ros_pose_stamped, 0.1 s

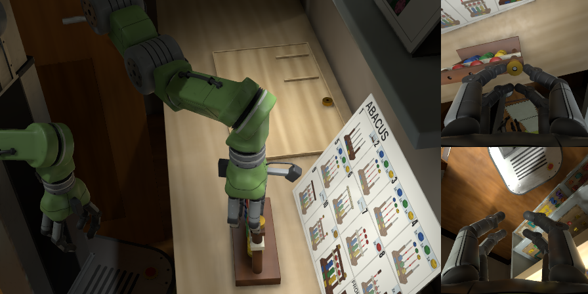R 168 -186 42, 0 0 -100, 46 89 0, 30, tips 18 -23 146, 18 23 147, -18 23 147, -18 -23 147. L 534 -163 176, 0 0 -100, 10 -99 0, 26, tips 19 21 147, 18 -21 147, -18 -8 142, -18 8 142. Base. Camera 721 -855 982, -24 71 -66, 96 29 -4
right_pose: {position: {x: 0.1682, y: -0.1860, z: 0.0421}, orientation: {x: 0.235, y: 0.972, z: 0.000, w: 0.000}}
right_gripper: {position: 0.0296}
right_thumb: {thumb_x: 0.0184, thumb_y: -0.0229, thumb_z: 0.1464}
right_index: {index_x: 0.0184, index_y: 0.0227, index_z: 0.1467}
right_middle: {middle_x: -0.0184, middle_y: 0.0227, middle_z: 0.1467}
right_ring: {ring_x: -0.0184, ring_y: -0.0228, ring_z: 0.1467}
left_pose: {position: {x: 0.5340, y: -0.1632, z: 0.1763}, orientation: {x: 0.999, y: 0.052, z: -0.002, w: 0.001}}
left_gripper: {position: 0.0256}
left_thumb: {thumb_x: 0.0192, thumb_y: 0.0208, thumb_z: 0.1466}
left_index: {index_x: 0.0184, index_y: -0.0207, index_z: 0.1471}
left_middle: {middle_x: -0.0184, middle_y: -0.0079, middle_z: 0.1421}
left_ring: {ring_x: -0.0184, ring_y: 0.0079, ring_z: 0.1421}
base: {forward: 0.0000, left: 0.0000, turn_left: 0.000}

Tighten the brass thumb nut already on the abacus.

right_pose: {position: {x: 0.1685, y: -0.1861, z: 0.0420}, orientation: {x: 0.235, y: 0.972, z: 0.000, w: 0.000}}
right_gripper: {position: 0.0301}
right_thumb: {thumb_x: 0.0184, thumb_y: -0.0234, thumb_z: 0.1467}
right_index: {index_x: 0.0184, index_y: 0.0234, index_z: 0.1469}
right_middle: {middle_x: -0.0184, middle_y: 0.0234, middle_z: 0.1469}
right_ring: {ring_x: -0.0184, ring_y: -0.0234, ring_z: 0.1469}
left_pose: {position: {x: 0.5360, y: -0.1683, z: 0.1774}, orientation: {x: 0.985, y: 0.173, z: 0.002, w: -0.001}}
left_gripper: {position: 0.0325}
left_thumb: {thumb_x: 0.0192, thumb_y: 0.0258, thumb_z: 0.1466}
left_index: {index_x: 0.0184, index_y: -0.0247, index_z: 0.1471}
left_middle: {middle_x: -0.0184, middle_y: -0.0159, middle_z: 0.1441}
left_ring: {ring_x: -0.0184, ring_y: 0.0159, ring_z: 0.1441}
